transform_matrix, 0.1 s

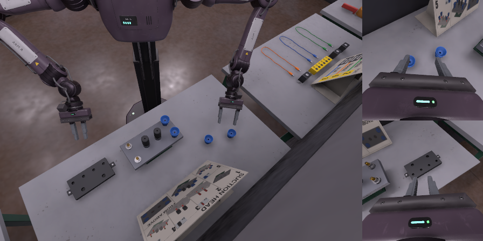R 476 -291 159, 74 3 -68, 4 -100 0, 26. L 441 394 113, 73 -18 -65, -24 -97 0, 68. Base. Camera 843 54 923, -47 12 -88, 13 99 6
right matrix: 0.676 0.036 0.736 0.476 0.024 -0.999 0.027 -0.291 0.737 -0.001 -0.676 0.159; gripper: 0.026
left matrix: 0.636 -0.236 0.735 0.441 -0.155 -0.972 -0.178 0.394 0.756 -0.001 -0.654 0.113; gripper: 0.068
base: 0.000 0.000 0.000

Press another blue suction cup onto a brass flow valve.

right matrix: 0.676 0.036 0.736 0.476 0.023 -0.999 0.028 -0.291 0.737 -0.002 -0.676 0.159
left matrix: 0.633 -0.150 0.760 0.447 -0.099 -0.989 -0.113 0.432 0.768 -0.004 -0.641 0.089
